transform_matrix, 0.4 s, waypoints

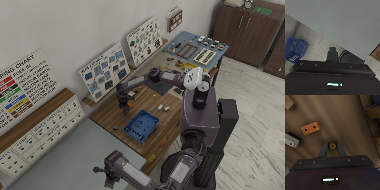R 589 -286 15, 1 0 -100, -50 86 0, 31. L 512 375 237, 20 6 -98, -7 -99 -8, 0. Base. Camera 208 722 1440, 14 -64 -76, -99 -14 -6
right matrix: -0.864 -0.504 0.005 0.589 -0.504 0.864 -0.001 -0.286 -0.004 -0.004 -1.000 0.015; gripper: 0.031
left matrix: 0.978 -0.074 0.197 0.512 -0.089 -0.994 0.065 0.375 0.191 -0.081 -0.978 0.237; gripper: 0.000
base: 0.000 0.000 0.000

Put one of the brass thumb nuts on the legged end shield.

right matrix: -0.864 -0.504 0.006 0.589 -0.504 0.864 0.000 -0.286 -0.005 -0.004 -1.000 0.015; gripper: 0.000
left matrix: 0.978 -0.075 0.197 0.512 -0.089 -0.994 0.064 0.375 0.191 -0.080 -0.978 0.237
